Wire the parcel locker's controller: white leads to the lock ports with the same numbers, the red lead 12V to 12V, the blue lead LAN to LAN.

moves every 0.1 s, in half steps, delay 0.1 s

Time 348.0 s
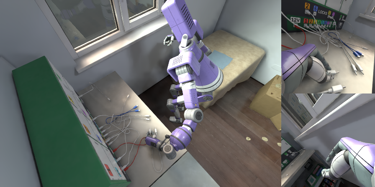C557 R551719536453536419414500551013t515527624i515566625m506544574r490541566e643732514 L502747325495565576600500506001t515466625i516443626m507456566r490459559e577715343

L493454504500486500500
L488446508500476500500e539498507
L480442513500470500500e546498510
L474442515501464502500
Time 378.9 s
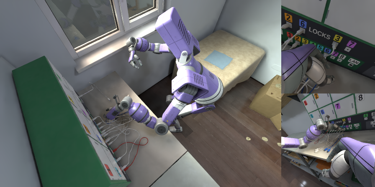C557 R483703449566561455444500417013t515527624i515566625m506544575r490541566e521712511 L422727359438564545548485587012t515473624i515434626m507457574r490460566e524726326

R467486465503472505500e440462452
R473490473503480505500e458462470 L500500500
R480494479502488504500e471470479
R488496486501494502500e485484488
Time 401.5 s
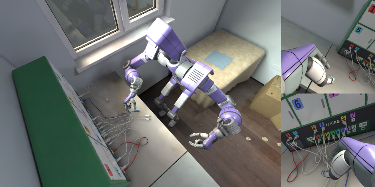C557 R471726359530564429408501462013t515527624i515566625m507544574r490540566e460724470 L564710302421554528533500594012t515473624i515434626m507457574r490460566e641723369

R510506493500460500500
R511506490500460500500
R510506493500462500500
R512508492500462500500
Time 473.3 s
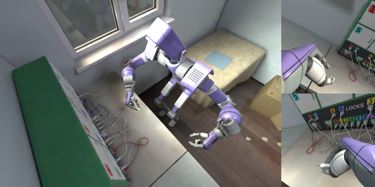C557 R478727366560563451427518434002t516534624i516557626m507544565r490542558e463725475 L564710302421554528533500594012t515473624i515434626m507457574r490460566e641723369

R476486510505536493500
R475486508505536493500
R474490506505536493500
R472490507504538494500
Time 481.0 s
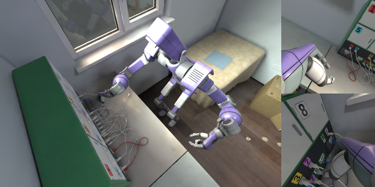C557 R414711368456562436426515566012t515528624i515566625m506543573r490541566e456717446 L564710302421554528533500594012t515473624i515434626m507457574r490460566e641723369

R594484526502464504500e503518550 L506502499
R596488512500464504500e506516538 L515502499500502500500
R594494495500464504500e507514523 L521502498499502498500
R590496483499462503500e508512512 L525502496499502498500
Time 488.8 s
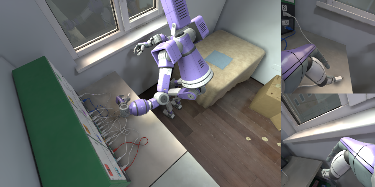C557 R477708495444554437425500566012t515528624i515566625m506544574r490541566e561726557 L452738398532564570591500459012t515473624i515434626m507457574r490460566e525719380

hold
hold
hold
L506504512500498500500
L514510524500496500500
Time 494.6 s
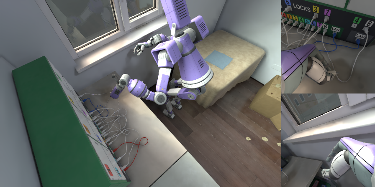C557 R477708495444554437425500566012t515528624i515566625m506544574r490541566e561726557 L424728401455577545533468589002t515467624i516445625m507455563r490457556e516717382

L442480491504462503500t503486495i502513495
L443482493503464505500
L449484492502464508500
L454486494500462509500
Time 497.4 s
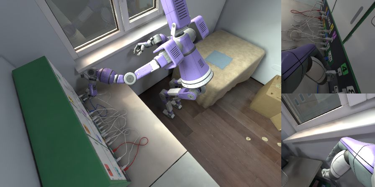C557 R477708495444554437425500566012t515528624i515566625m506544574r490541566e561726557 L378720386428562470440467573002t516466624i516444626m507455563r490457556e470695411

L495504496
L495502496
L495500496
L496498497t501486496
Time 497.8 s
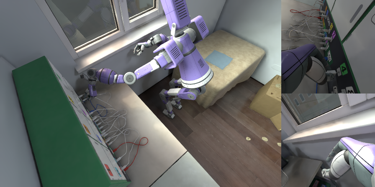C557 R477708495444554437425500566012t515528624i515566625m506544574r490541566e561726557 L377721385428562469440467573002t516466624i516444626m507455563r490457556e469695412

L497498499
L497500499
hold
hold
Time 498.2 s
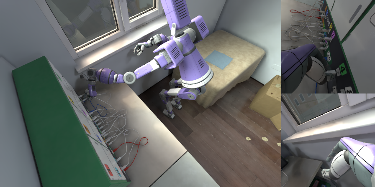C557 R477707495444554437425500566012t515528624i515566625m506544574r490541566e561726557 L377720385428562469440467573001t515466624i516444626m507455563r490457556e469694412

L495500498t502483494i503518493
L492500497t503473489i505527487m500500501r500500501
L492500497t504469485i506532483
L489500496t505469485i507533482
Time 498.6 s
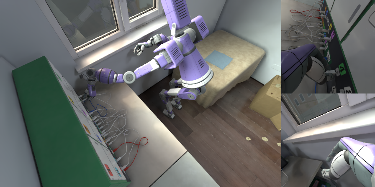C557 R477707495444554437425500566012t515528624i515566625m506544574r490541566e561726557 L376720384428562469440467573000t515465624i516444626m507455563r490457556e468694413

L489502496m500500499
L490500498t505470486r500500499
L487500497
L487500496
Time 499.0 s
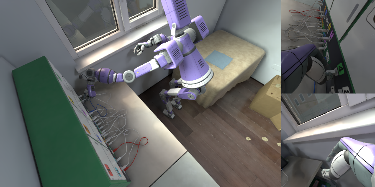C557 R478707495444554437425500566012t515528624i515566625m506544574r490541566e561726557 L375720384429563469440467573000t515464623i516444626m507455563r490457556e467693415

L487502496
L484502495
hold
hold
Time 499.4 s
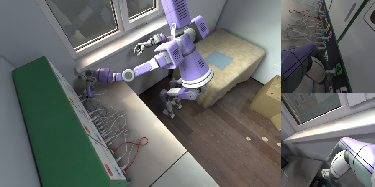C557 R478707495444554437425500566012t515528624i515566625m506544574r490541566e561726557 L374720383429563469439467573000t514464623i516443626m507455563r490457556e466692417

hold
L495502498t504478491i505527488
L499502498t502492498i502510497
L501502497t500501500i500499500
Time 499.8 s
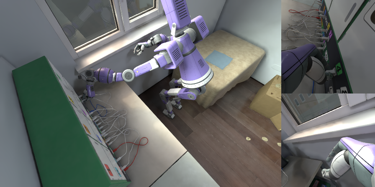C557 R478707495444554437425500566012t515528624i515566625m506544574r490541566e561726557 L374720383429563469440467573000t514464623i516443626m507455563r490457556e466692417

Lt500501500i500499500
Lt500501500i500498500
Lt500501500i500498500
Lt500505500i499493499m500500502r500501502
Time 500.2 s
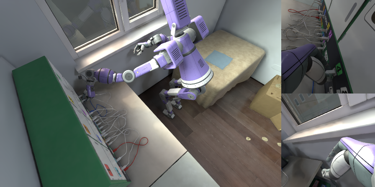C557 R477708495444554437425500566012t515528624i515566625m506544574r490541566e560726557 L374720383428562469440467573004t514467624i516441626m507455563r490457556e467693415

Lt501508500i499493499r500501505
Lm500501507r500503506
Lt501502501i500498500m500501504r500502506
L501498502m499501507r500501505
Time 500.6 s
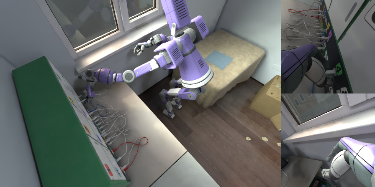C557 R477708495444554437425500566012t515528624i515566625m506544574r490541566e561726557 L374720383428562469440467573014t515474624i515433625m507456568r490460562e467693415

L508492503i500501500m499500505r500500504
L519484506500504500500m500500505
L531476509502512499500m500500502
L541472510502520499500m500500502
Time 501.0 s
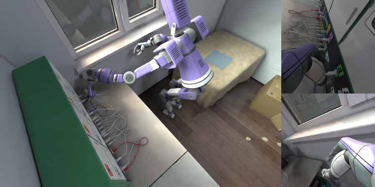C557 R477708495444554437425500566012t515528624i515566625m506544574r490541566e561726557 L378717384427562472443467575012t515473625i515434625m506457573r490460566e470694408

L541474510502522499500m500500501e544472415
L537482510502520499500e540464428
L532486511501520497500e535470444
L530488514501522497500e532498461
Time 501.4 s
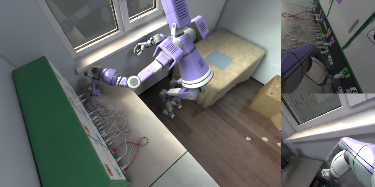C557 R477708495444554437425500566012t515528624i515566625m506544574r490541566e561726557 L386713387424563484455467583012t515473625i515434625m506457574r490460566e479689393

L534486514501524497500e537524468
L539488510502526499500e540544473
L544486507502528499500
L548486507502532499500
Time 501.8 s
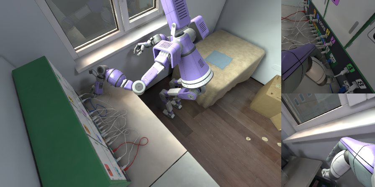C557 R477708495444554437425500566012t515528624i515566625m506544574r490541566e560727557 L394710391423564499471466590012t515473625i515434625m506457574r490460566e488697387

L551488508501534497500e551550481
L551490508501534497500e551538481
L555488510501534497500
L557488511500534500500
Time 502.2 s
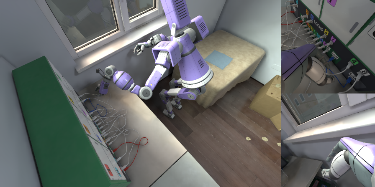C557 R477707495444554437425500566012t515528624i515566625m506544574r490541566e561726557 L405708393426565519494466594012t515473625i515434625m506457574r490460566e499706384

L556490514500532500500
L554492513501526497500
L547494512501518497500
L534496510500510500500
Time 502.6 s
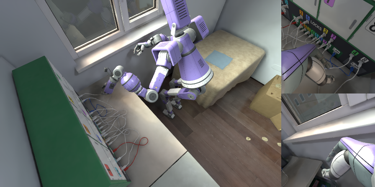C557 R477708495444554437425500566012t515528624i515566625m506544574r490541566e561726557 L417706396432565532512466593012t515473625i515434625m506457574r490460566e507713383

L520498508500506500500
hold
L500500500
hold
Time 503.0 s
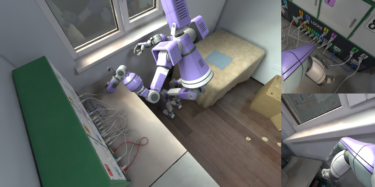C557 R477708495444554437425500566012t515528624i515566625m506544574r490541566e561726557 L420705397432565534514466593012t515473625i515434625m506457574r490460566e509715383

hold
L500500500
hold
hold
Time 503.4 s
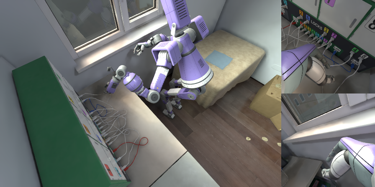C557 R477708495444554437425500566012t515528624i515566625m506544574r490541566e561726557 L420705397432565534514466593012t515473625i515434625m506457574r490460566e509715383

hold
hold
hold
hold
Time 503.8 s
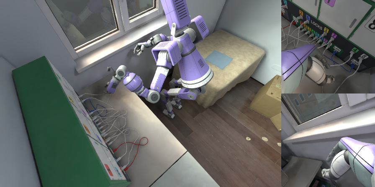C557 R477708495444554437425500566012t515528624i515566625m506544574r490541566e561726557 L420705397432565534514466593012t515473625i515434625m506457574r490460566e509715383

done
